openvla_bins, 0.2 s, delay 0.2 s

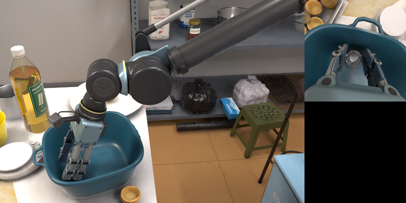R -208 160 756, -40 83 39, -38 -54 75, 51. Camera 621, 0 -82 -58

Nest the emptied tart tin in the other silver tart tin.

128 128 128 128 128 128 140
